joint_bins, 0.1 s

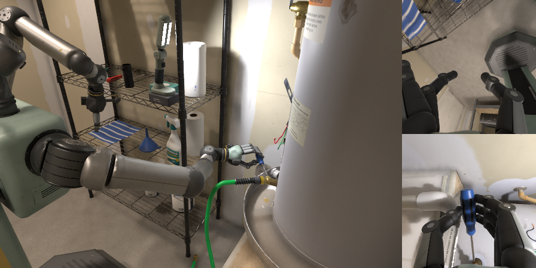R joints 59 37 -87 64 43 -72 66, 780 -480 686, 63 -76 -15, 14 -8 99, 18, tips 0 -19 144, 23 16 146, 0 17 146, -23 17 146. L joints 149 10 -116 122 -71 46 -117, 383 106 866, 1 32 -95, -55 -79 -27, 45, tips 0 33 145, 23 -103 129, 0 -30 146, -23 -101 131. Torso joints 459. Camera -195 -815 1355, 73 49 -48, 55 -83 0

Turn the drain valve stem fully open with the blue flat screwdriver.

128 128 128 129 128 127 128 6 128 128 128 128 128 128 128 128 128 128 128 128 128 128 128 128 128 128 128 92 128 128 128 128 128 128 128 128 128 128 128 128 128
